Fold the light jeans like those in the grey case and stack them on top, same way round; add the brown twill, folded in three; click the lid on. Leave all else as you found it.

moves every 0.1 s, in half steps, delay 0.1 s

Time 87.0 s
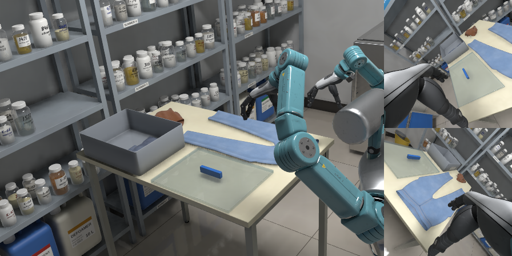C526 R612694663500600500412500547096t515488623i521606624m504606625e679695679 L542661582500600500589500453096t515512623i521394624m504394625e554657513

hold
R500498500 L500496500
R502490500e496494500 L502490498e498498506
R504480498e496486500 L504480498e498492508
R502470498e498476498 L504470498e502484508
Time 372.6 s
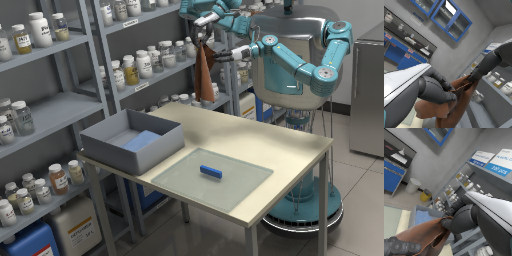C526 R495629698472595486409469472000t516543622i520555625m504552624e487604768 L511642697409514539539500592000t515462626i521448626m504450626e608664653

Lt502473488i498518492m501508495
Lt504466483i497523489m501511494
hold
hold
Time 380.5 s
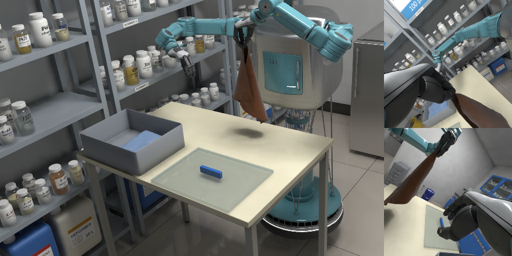C526 R481668720525591468541460418030t515524624i521570626m504570625e479638821 L539634700488598517580520443000t514457624i522449626m504453625e615629646

R508528500500486498500 L506500504496518506500
R508522500500488500500m500499500 L504500502496514504500
R506516500500490500500 L504500502498510504500
R504512500500492500500 L502500502498508502500
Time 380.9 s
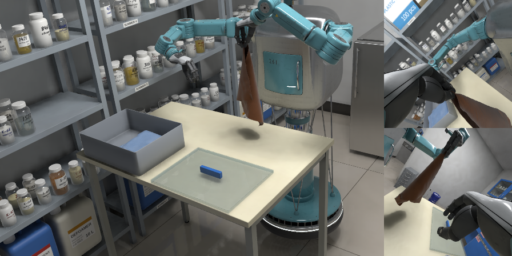C526 R483673720529591471549459423030t515524624i521570626m504570625e478640818 L540634701486598515572520433000t514457624i522449626m504452625e614631646

R502508500
R502504500 L500500502
L500500502500500502500
hold
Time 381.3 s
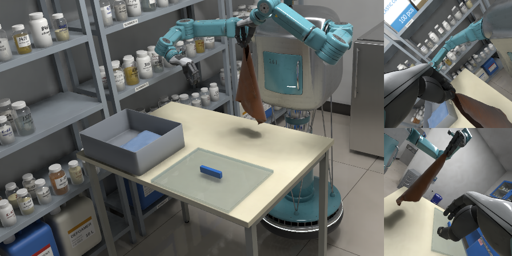C526 R483675720530591471551459424030t515524624i521570626m504569625e477640817 L540634701485598515570521431000t514457624i522449626m504452625e614631647

hold
hold
hold
hold
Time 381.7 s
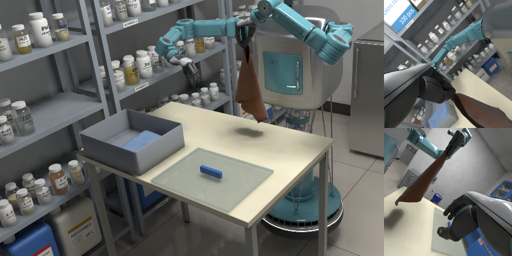C526 R483675720530591471551459424030t515524624i521570626m504569625e477640817 L540634701485598515569521431000t514457624i522449626m504452625e614632647

hold
hold
hold
hold
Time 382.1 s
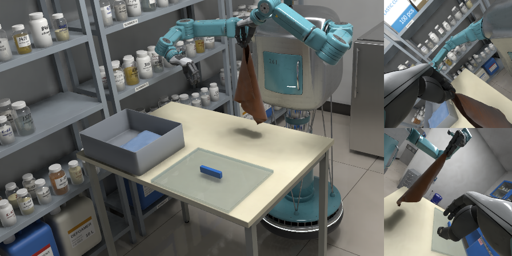C526 R483675720530591471551459424030t515524624i521570626m504569625e477640817 L540634701485598515570521431000t514457624i522449626m504452625e614632647

hold
hold
hold
hold
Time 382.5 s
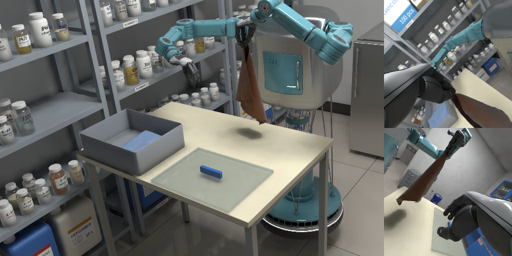C526 R483675720530591471551459424030t515524624i521570626m504569625e477640817 L540634701485598515570521431000t514457624i522449626m504452625e614632647

hold
hold
hold
hold
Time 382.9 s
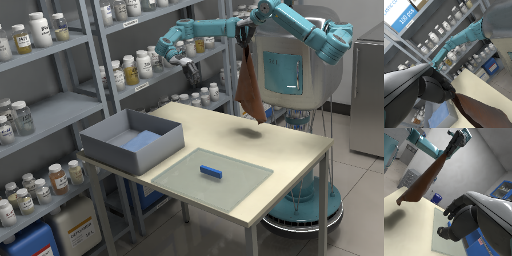C526 R483675720530591471551459424030t515524624i521570626m504569625e477640817 L540634701485598515570521431000t514457624i522449626m504452625e614632647

hold
hold
hold
hold
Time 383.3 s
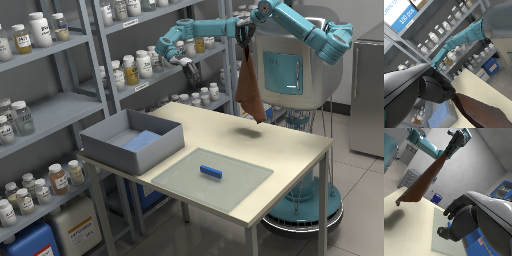C526 R483675720530591471551459424030t515524624i521570626m504569625e477640817 L540634701485598515570521431000t514457624i522449626m504452625e614632647

hold
hold
hold
hold
hold
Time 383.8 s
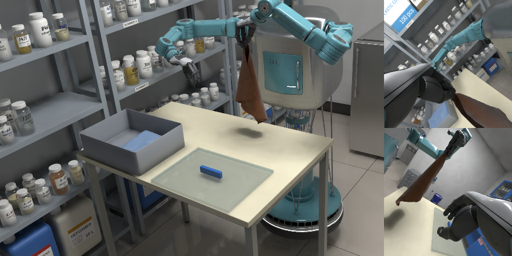C526 R483675720530591471551459424030t515524624i521570626m504569625e477640817 L540634701485598515570521431000t514457624i522449626m504452625e614632647

hold
hold
hold
hold
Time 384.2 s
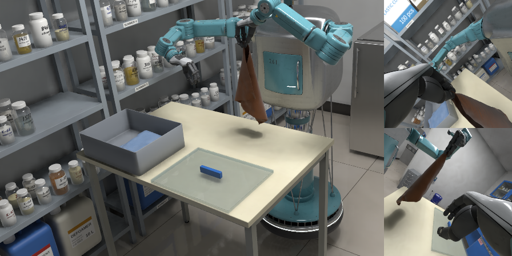C526 R483675720530591471551459424030t515524624i521570626m504569625e477640817 L540634701485598515570521431000t514457624i522449626m504452625e614632647

hold
hold
hold
hold
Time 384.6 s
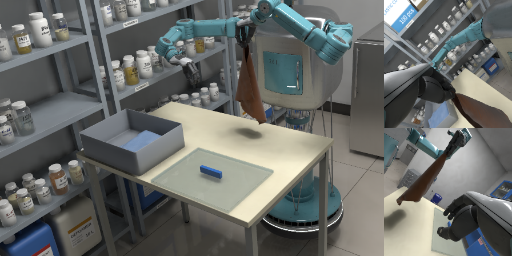C526 R483675720530591471551459424030t515524624i521570626m504569625e477640817 L540634701485598515570521431000t514457624i522449626m504452625e614632647

R500500498 L500500500500502500500
R502502496502498498500
R506502494504496498500 L502500500500504500500
R508502492504496498500 L502500502500506500500
R510502490506496498500 L502500502500508500500
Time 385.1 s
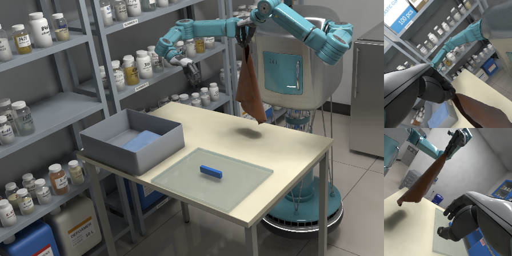C526 R484675719531591474551460424030t515524624i521570626m504569625e477640815 L540634701485598515568521430000t514457624i522449626m504452625e613632647

R514504486506494498500 L502500504500510500500
R518506482508494496500 L502500504500512500500
R520506480510492496500 L504500502500514500500
R522506478510490496500 L504498504500516500500
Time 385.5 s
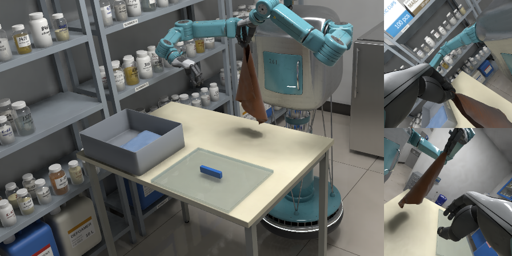C526 R488676716535592481554464424030t515524624i521570626m504569625e475640809 L541634702487598516561521424000t513457624i522449626m504452625e611633647

R526506474512490496500 L504498506500518500500
R528506472514488494500e492490450 L504500506500520500500
R528506470514488494500 L506500506500522500500
R530506470514488494500 L506500506500526500500
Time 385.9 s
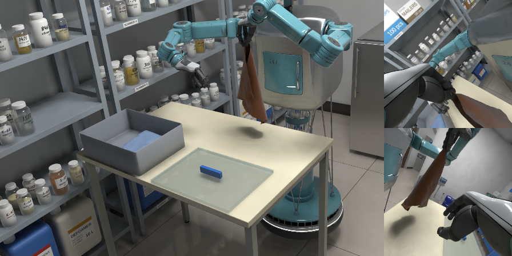C526 R493677711539592491559468426030t515524624i521570626m504569625e474639801 L542634703489598518552521417000t513457624i522450626m504452625e609634648

R532506472514488496500 L506500508500528500500
R530504470514488496500 L506500508500528500500
R530504470514488496500 L506500508500528500500
R532504470514486494500 L506500508500528500500
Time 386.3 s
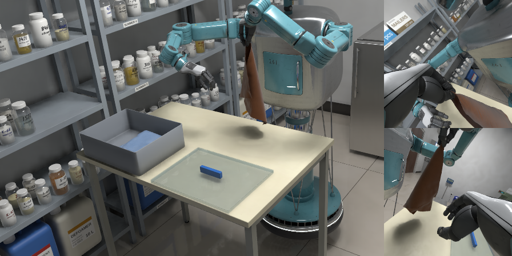C526 R500678706542591505564474428030t515524624i521570626m504569625e473638790 L543634705492598520534521408000t513457624i522450626m504452625e604635651

R532504472514486494500i500499499e508510440 L508500510500528500500e478494514
R532504472516488496500e510510440 L508500510500528500500e480494514
R532504472516488496500i500499500e512512440 L506500508498528500500e480494516
R532504472514488496500t501503500i500497500m500499500e514516440 L506500506498526500500e484488514
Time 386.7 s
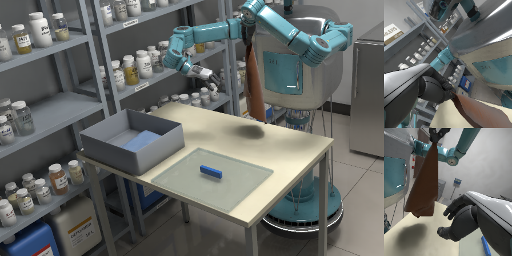C526 R507679700544588519570480432029t515524624i521569625m504569625e475640777 L545634707496598521514521403000t513457624i522450626m504452625e600635653

R532502474514488496500t500501500i500499500e518518442 L504500506500524500500e490482508
R534504476514488496500t500503500i500499500m500498500 L504500506500520500500
R532504476514488496500t500499500m500499500 L506500506500518500500
R528502478512488496500t500500501 L504500506500518500500
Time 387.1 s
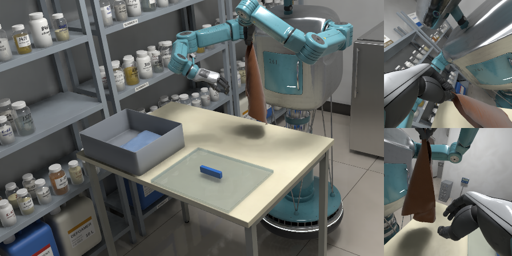C526 R514680695544584532576484437026t515526624i521567625m504568625e479643764 L546634708500598521498521402000t513457624i522450625m504452625e597632656

R526500482512490498500t500499500 L502500504500516500500
R522500486510492498500 L502500504500512498500e492492508
R518500488508494498500 L504500504500510500500
R514502490506494498500 L502500504500510500500e502486502
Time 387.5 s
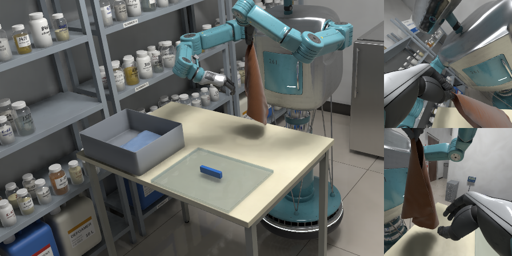C526 R519680692543579543580488441027t515526624i521567625m504567625e485644753 L547634709502598521487521403000t513457624i522451625m504452625e594631658

R512502492504496498500 L502500502500508500500e500486502
R508500494502498500500 Le502490500
R504500496502498500500t500501500 L500500500500502500500
hold
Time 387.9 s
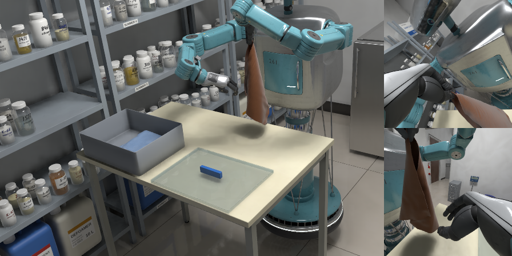C526 R521680691543578545581489443027t515526624i521567625m504567625e486644751 L547634710503598521484521404000t513457624i522451625m504452625e594629658

hold
hold
hold
hold
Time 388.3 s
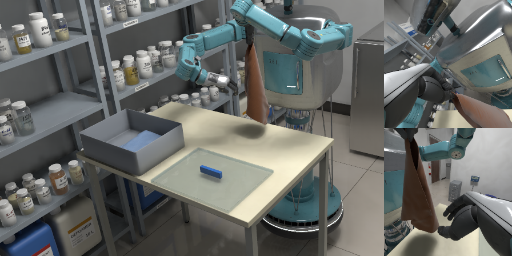C526 R521680691543578546582489443026t515526624i521567625m504567625e487644750 L547634710503598521483521404000t513457624i522451625m504452625e594629659

hold
hold
hold
hold
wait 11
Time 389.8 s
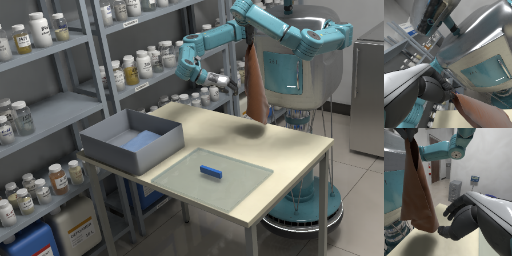C526 R521680691543578546582489443026t515526624i521567625m504567625e487644750 L547634710503598521483521404000t513457624i522451625m504452625e594629659

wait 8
R502498500502500500500i500499500
R506496500504500498500i499500500
R508494498
R508492498504498496500
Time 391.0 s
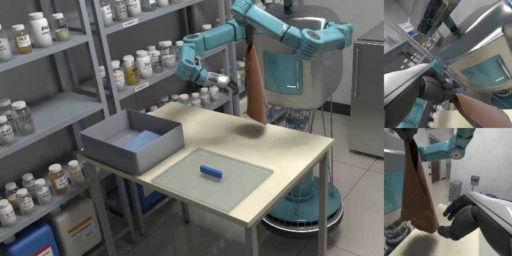C526 R522679691543577547582489443026t515526624i521567625m504567625e487644749 L547634710503598521483521404000t513457624i522451625m504452625e594629659

R510490498506498494500i500499500
R512488498508498494500i501500500
R516488500510498494500e508510488
R516486502510498494500e508514490
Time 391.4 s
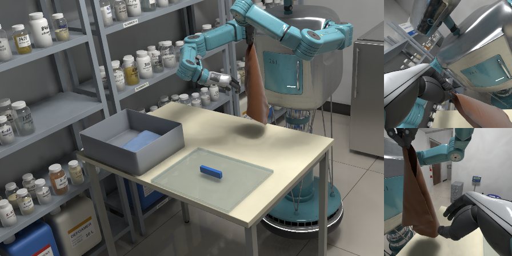C526 R524677691545574551582489444026t515526624i521567625m504567625e489644747 L547634710503598521483521404000t513457624i522451625m504452625e594629659

R518488504510498492500t500499500e506514492
R520486504510498492500t500503499i500497499m500499499
R520488508512498492500t500501500i500499500m500499500
R520490512512498492500t500503500i500498500m500499500
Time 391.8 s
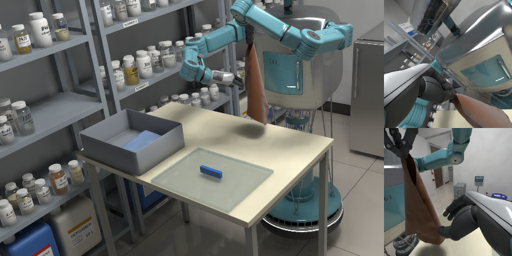C526 R528674691548567557582489444025t515527624i521567625m504567625e490646746 L547634710503598521483521404000t513457624i522451625m504452625e594629658

R522492516510498494500t500506499i499497499m500498500
R522494520506498496500t500499500i500501500m500500501
R520500524e486520522
R514504526t500496501m500501500e486522526
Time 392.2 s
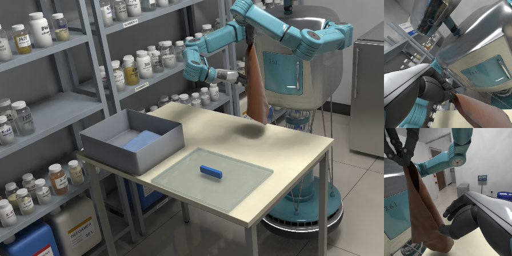C526 R532672695549561562583490444019t515531623i521564625m504566625e489647747 L547634710503598521483521404000t513457624i522451625m504452625e594629659

R508506526
R504506524
R502508520
R500506514 L500500500
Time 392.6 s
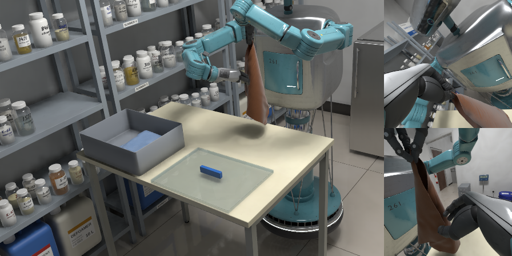C526 R535673700549561562583490445025t515527624i521566625m504567625e486651752 L547634710503598521483521404000t513457624i522451625m504452625e594629658

R500506512
R500504508
R500502504
hold
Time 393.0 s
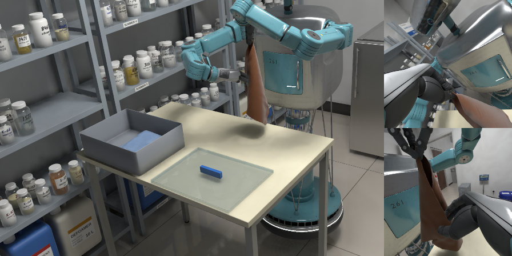C526 R535674703549561562583490445025t515527624i521566625m504567625e484652755 L547634710503598521483521404000t513457624i522451625m504452625e594629658

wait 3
R502502502
Rt500501500
R500504502
R500506504
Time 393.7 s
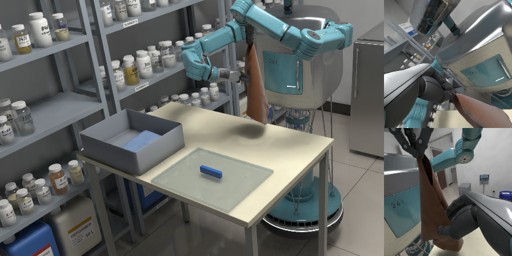C526 R535675703549561562583489445024t515527624i521566625m504567625e484652755 L547634710503598521483521404000t513457624i522451625m504452625e594629658

R500510506i500499500m500499500
R500512506
R500516506t500504499i500498500
R500516506t500501500i500499500m500499500
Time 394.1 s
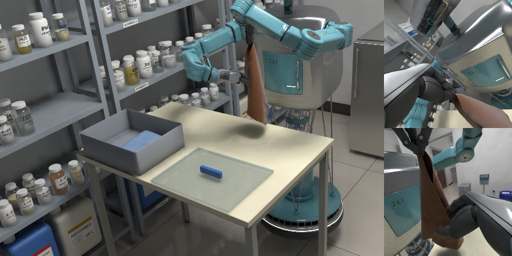C526 R535676704549561562583489445023t515528624i521566625m504566625e484653756 L547634710503598521483521404000t513457624i522451625m504452625e594629659

R500516504t500503500i500499500
R500516502t500500501m500499500
R500518500t500502500i500498500
R498518500t500499500i500501500
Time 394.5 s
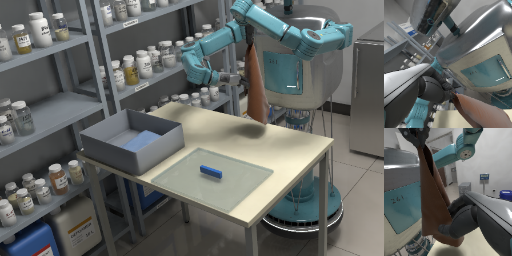C526 R535680705549561562583489445020t515530624i521565625m504565625e484655757 L547634710503598521483521404000t513457624i522451625m504452625e594629659

R498516500i499500500m500499500
R500514500i500501500
R502512500i500499500
R500510500i500501500
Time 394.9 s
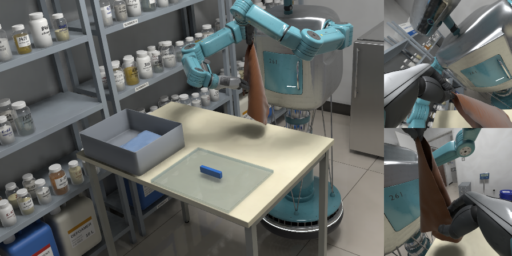C526 R535683705549561562583489445020t515529624i521565625m504564625e484657757 L547634710503598521483521404000t513457624i522451625m504452625e594629659

R500508500t500501500i500499500
hold
R500502500
hold
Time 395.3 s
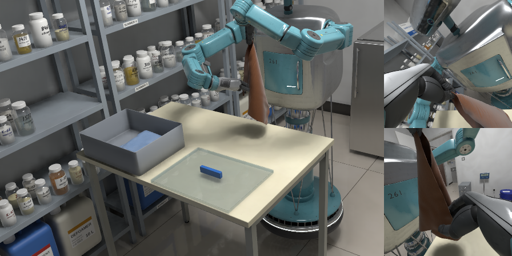C526 R535685705549561562583489445019t515530624i521564625m504564625e485658757 L547634710503598521483521404000t513457624i522451625m504452625e594629658

hold
hold
hold
hold
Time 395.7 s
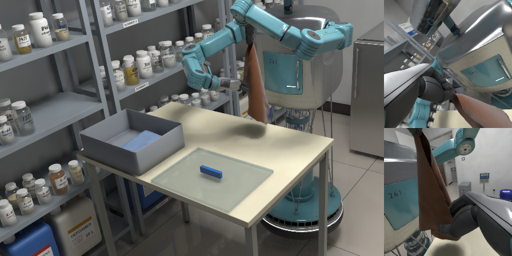C526 R535685705549561562583489445018t515530624i521564625m504564625e485658757 L547634710503598521483521404000t513457624i522451625m504452625e594629658

hold
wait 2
R498500498t500502500i500499500
R498502498t500506498i500496499m500498499
R500502498t500501500i500499500m499500500
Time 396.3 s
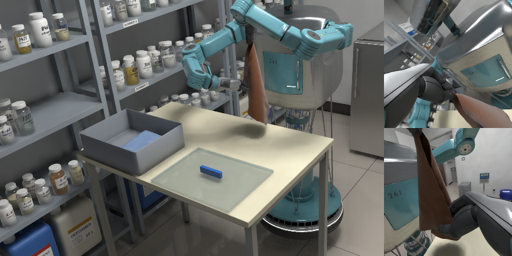C526 R535685705549561562583489445018t515530624i521563625m504564625e485658757 L547634710503598521483521404000t513457624i522451625m504452625e594629659

R502502498t500507498i500496499m500498499
R504500498t500498501i500500501m500499501
R504500496t500502501i500497501m500496501
R504498496i500497501
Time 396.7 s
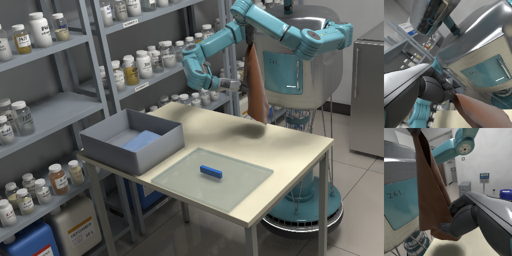C526 R535685705549561562583489445011t515535623i521560625m504562625e485658757 L547634710503598521483521404000t513457624i522451625m504452625e594629659

R504498496t500503501i500495500m500495500e500492496
R504500498t500505500i500494500m500494500
R504500498t500505500i500494500m500494500
Rt500506500i500494500m500494500
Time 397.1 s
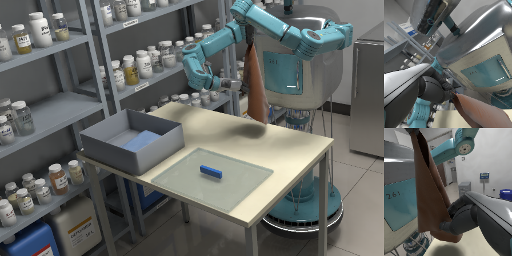C526 R536685704549561562583490445003t515538625i521555626m504556626e485657756 L547634710503598521483521404000t513457624i522451625m504452625e594629659

Rt500505500i500493499m500494500
Rt500507499i500493498m500494499
Ri500494498m500498499
Rt501518494i498488496m501494497
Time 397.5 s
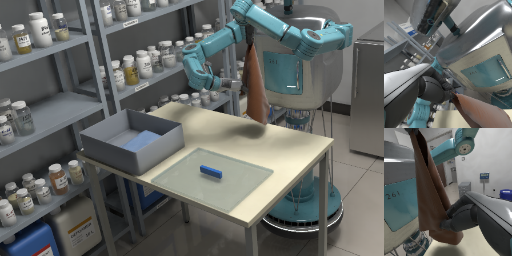C526 R536685704549561562583489445000t515538626i522552626m504551626e485657756 L547634710503598521483521404000t513457624i522451625m504452625e594629659

Rt503530488i497482492m501491495
Rt504536483i497478489m501489494
hold
Rm501490494
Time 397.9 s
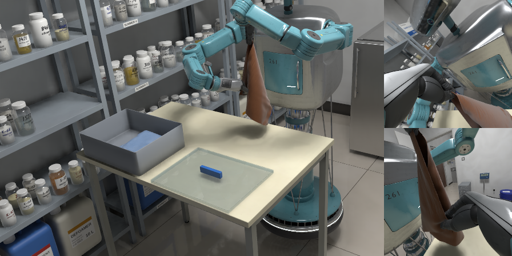C526 R536685704549561562583489445000t513540625i522549625m504549625e485657756 L547634710503598521483521404000t513457624i522451625m504452625e594629658

hold
hold
Rm503490495
hold
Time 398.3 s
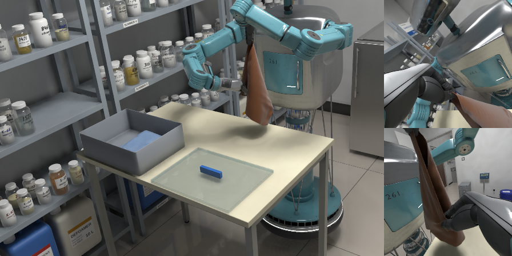C526 R536685704549561562583489445000t512541625i521548625m502549625e485657756 L547634710503598521483521404000t513457624i522451625m504452625e594629658

hold
hold
hold
hold
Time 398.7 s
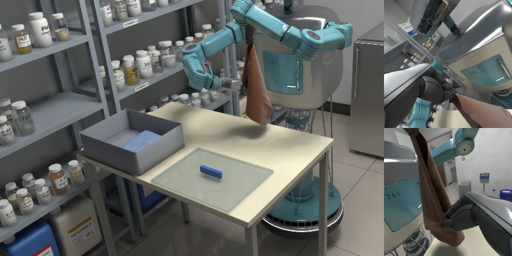C526 R536685704549561562583489445000t512541625i521548625m502549625e485657756 L547634710503598521483521404000t513457624i522451625m504452625e594629658

hold
hold
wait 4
R500500500
R498496498 L502500500
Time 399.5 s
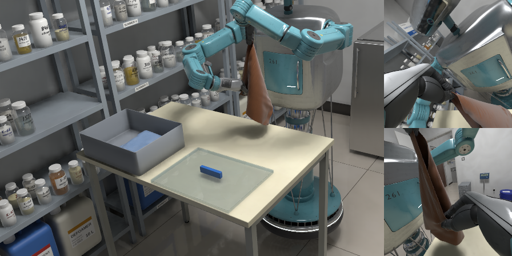C526 R536685704549561562583489445000t512541625i521548625m502549625e485657756 L547634710503598521483521404000t513457624i522451625m504452625e594629658

R496494496496500502500 L502500500500496500500
R496494492494502504500 L502502500498494502500
R494492488492502506500 L502502500498492502500
R490492486490500506500 L502504500498492502500
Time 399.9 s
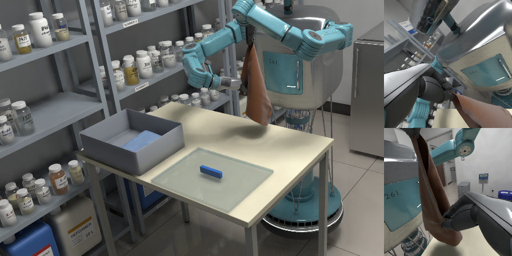C526 R535684702549563560582489444000t512542625i521548625m502549625e485656755 L547634710502598520486520403000t513457624i522451625m504452625e595629658

R486492482488500508500 L502506498498490502500
R486494478486502510500 L504506498498486504500
R484492476484502510500 L504506500498484504500
R484490476484502510500 L504506500498484504500
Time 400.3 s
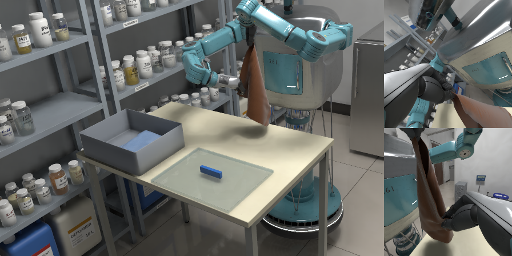C526 R532682697544573552583489445000t512542625i521548625m502549625e485653754 L548636709498598518496518402000t513457624i522451625m504452625e599630654

R484490478484502510500 L504508500498486502500
R484490478484502512500 L504506498498484502500
R484486476484502512500 L504506498496484504500
R486486476484502512500 L504506498496484504500
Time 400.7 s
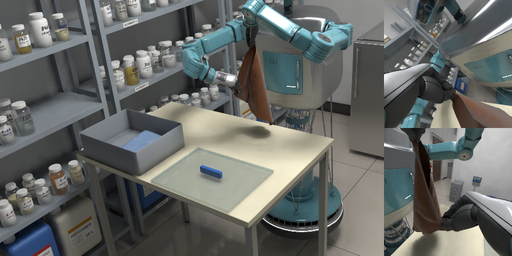C526 R529681693540581544583489445000t512542625i521548625m502549625e485650753 L548637709494599516505517402000t513457624i522450625m504452625e602631652

R486486478484502512500e498476498 L504508500496484502500
R486484480484502512500 L504508500498484502500
R488482480484504512500 L504506500498484502500
R490482480484504514500 L504506500496484502500e524494488
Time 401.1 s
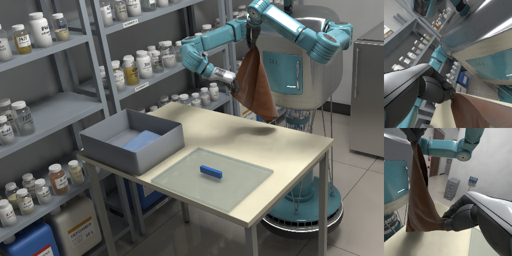C526 R525678688533588533583489445000t512542625i521548625m502549625e485646752 L549639709491599513516514402000t513457624i522450625m504452625e607631650

R490482480486504514500 L502506500496484504500
R488482480486502512500 L502508500496484504500
R490480482484502512500 L504508500496484502500
R492480482484504514500 L504506500496482502500
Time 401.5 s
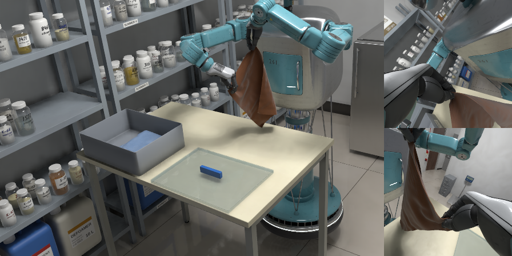C526 R523673682524595521582491444000t512543624i521548625m502549625e485642753 L550640709487599508529511405000t513457624i522450625m504452625e612630648

R492478484486504514500 L504506500496482502500
R492476484486502512500 L504508500496484502500
R494476484486502512500 L502508500496484502500
R496478486484504514500 L502506500496484502500
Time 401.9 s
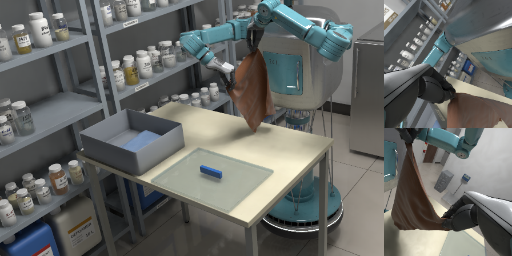C526 R521669679517598512582492443000t512543624i521548625m502549625e484639753 L550642709485599504539509408000t513457624i522450625m504452625e615629647

R496476488484504514500 L504506500496484502500
R496476488486504514500e498474508 L504506500496484502500
R498474488486504514500 L502508500496484500500
R498474488486504514500 L502508500496484500500
